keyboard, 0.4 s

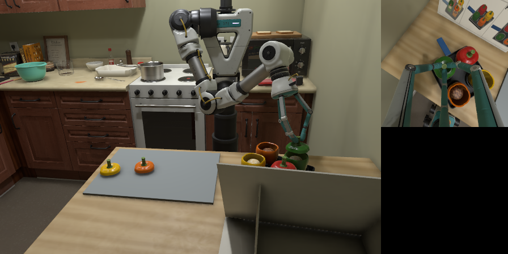R 326 409 799, 19 85 -49, -96 27 9, 9, tips 0 -12 199, 9 6 199, -9 5 199. Base. Camera 544, -2 40 91, 100 4 0

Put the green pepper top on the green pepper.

> f18 s1 i1 x9 thumb 0 -7 2 index 9 7 4 middle -9 4 4
